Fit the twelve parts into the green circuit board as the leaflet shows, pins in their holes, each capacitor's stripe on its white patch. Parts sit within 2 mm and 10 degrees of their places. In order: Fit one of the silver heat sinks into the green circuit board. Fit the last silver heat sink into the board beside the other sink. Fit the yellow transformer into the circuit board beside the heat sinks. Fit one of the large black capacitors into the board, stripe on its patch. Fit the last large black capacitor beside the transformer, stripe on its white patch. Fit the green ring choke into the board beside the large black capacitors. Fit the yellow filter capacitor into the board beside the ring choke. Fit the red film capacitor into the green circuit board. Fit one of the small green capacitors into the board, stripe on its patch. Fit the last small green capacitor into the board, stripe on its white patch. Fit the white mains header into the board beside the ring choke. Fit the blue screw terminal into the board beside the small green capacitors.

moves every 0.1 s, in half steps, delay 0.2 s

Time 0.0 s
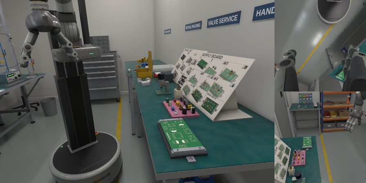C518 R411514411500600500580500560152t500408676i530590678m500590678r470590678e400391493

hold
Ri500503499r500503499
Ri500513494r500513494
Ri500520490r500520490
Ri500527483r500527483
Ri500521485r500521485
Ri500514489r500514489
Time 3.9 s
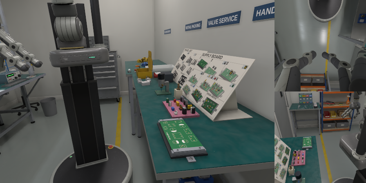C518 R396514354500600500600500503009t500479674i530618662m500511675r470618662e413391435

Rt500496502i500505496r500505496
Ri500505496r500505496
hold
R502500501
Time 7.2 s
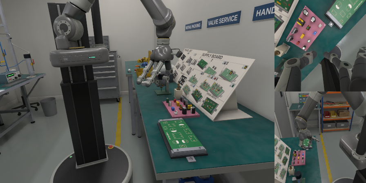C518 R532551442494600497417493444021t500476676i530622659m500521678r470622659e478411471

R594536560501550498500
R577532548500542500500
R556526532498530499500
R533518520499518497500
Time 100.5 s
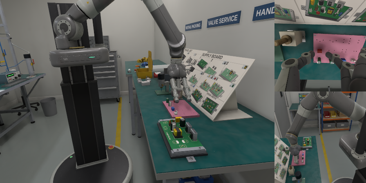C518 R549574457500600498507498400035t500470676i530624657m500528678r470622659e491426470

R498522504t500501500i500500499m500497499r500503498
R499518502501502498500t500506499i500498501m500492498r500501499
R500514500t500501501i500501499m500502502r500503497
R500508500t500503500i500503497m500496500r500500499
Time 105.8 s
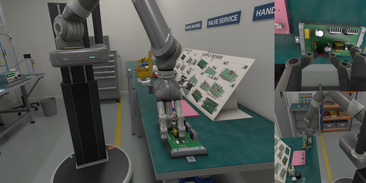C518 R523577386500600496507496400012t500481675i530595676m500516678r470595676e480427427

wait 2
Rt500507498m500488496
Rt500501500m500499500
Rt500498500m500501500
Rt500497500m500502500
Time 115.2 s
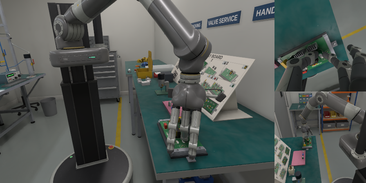C518 R536575364497600495458494410010t500483675i530594676m500516677r470595676e487443424

Rt500504499m500494498
Rt500499500m500501500
Rt500498500m500502500
Rt500497500m500503500
Rt500497500
Rt500497500i500502499r500502499
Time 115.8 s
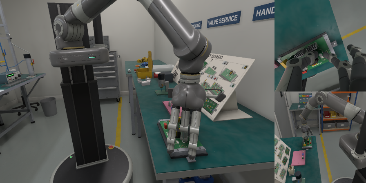C518 R536575364497600495458494410014t500481676i530594676m500519678r470595676e487443424

Ri500504498r500504498
R500498500i500505498r500505497
R500488500t500499500i500515492r500515492
R500476500t500499500i500519489m500501500r500516490
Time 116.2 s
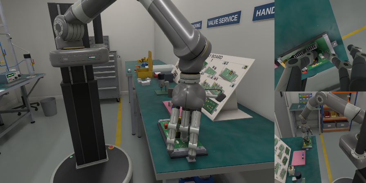C518 R536575364497600495458494410019t500478676i530597675m500520678r470597675e487443424

R500466500t500499500i500519488r500516489
R498466504i500514490r500514489
R499472517i500508493
R501482538500504500500i500505496r500507495
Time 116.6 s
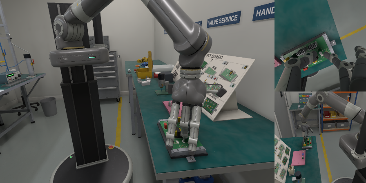C518 R536570364498600495458494410021t500477676i530618663m500521678r470615664e486438425

R505488565500506500500r500504497
R504492588500508500500
R504494604500510500500
R503496610502512501500r500502498
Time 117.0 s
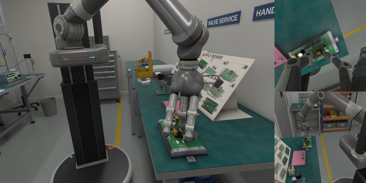C518 R537566375498600495455494411021t500477676i530625657m500521678r470625657e486431434

R505498611502512501500
R505502611500510500500
R504504613500510500500
R504506613502510501500
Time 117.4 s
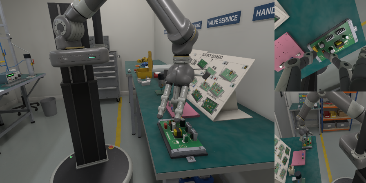C518 R538565396498600495448495415021t500477676i530624657m500521678r470622659e487426445

R505506611502510501500
R503510610502512501500
R504512604500510500500
R505514596500508500500
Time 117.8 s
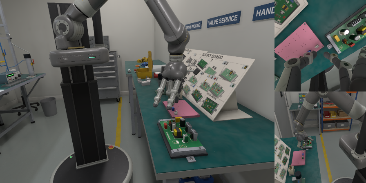C518 R539566421497600496441495419021t500477676i530624657m500521678r470623659e488422460

R504516571502506501500
R500518546502504501500
R500514522
R499508506
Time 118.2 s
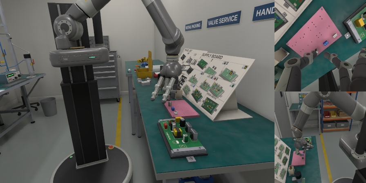C518 R539570443497600496435495424021t500477676i530624657m500521678r470623659e489422474

R500504500500500500500
hold
R500500500
hold
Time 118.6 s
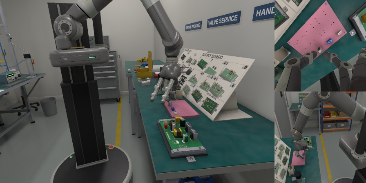C518 R539572444497600496435495424021t500477676i530624657m500521678r470623659e489423474

R500502500
R500510500
R500518500
R500522500
R500520500
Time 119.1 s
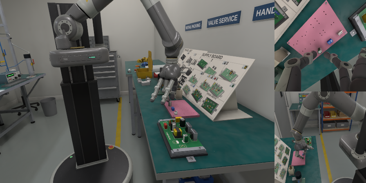C518 R539574444497600496435495424021t500477676i530624657m500521678r470623659e490425474

R500514500
R500508500
hold
hold
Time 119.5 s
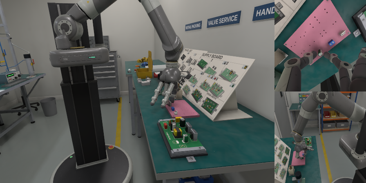C518 R540577444497600496435495424021t500477676i530624657m500521678r470623659e492427473

hold
Rt500505500m500495500r500502498
hold
Rt500505500m500495500
Rt500505500m500495500
Rt500505498i500499501m500492497r500502498
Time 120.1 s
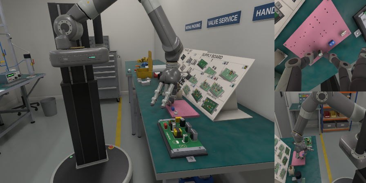C518 R540578444497600496435495424014t500481676i530624657m500518678r470622660e492427473

Rt500510496i500496504m500484493r500498501
Rt500514493i500492507m500477489r500494504
Ri500491507r500493506
R500498500t500515494i500492506m500477490r500495504
R500492500i500492506r500497502
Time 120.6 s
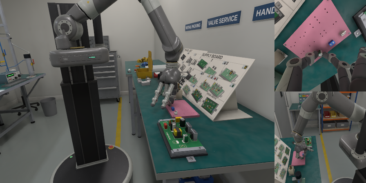C518 R540578444497600496435495424010t500482675i530619662m500516678r470614666e492427473

R500484500i500492505r500497502
R498480499i500492505
R498474490500496500500r500497502
R496468474500486500500i500494503
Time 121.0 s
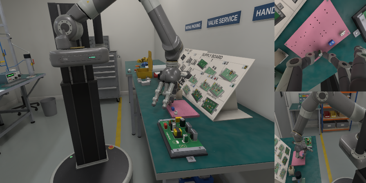C518 R540576444497600496435495424010t500483675i530610669m500516678r470609669e491426474

R492464449500472500500
R486464420500458500500i500494503
R483468402502446501500i500495503
R484474391501440503500
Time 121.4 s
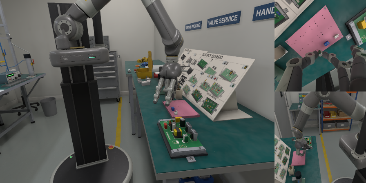C518 R538568436498600495448495415010t500483675i530601673m500516678r470607671e486420466

R483478386500440500500
R481484387500438500500
R481488387498438499500
R482494388498438499500
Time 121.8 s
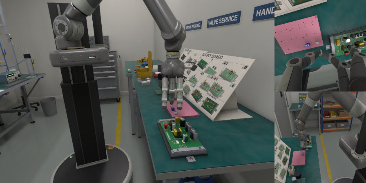C518 R535563412500600495491495401010t500483675i530597676m500516678r470607671e481417447

R482498388500438500500
R481504387500438500500
R482510390500440500500
R484516395498442499500
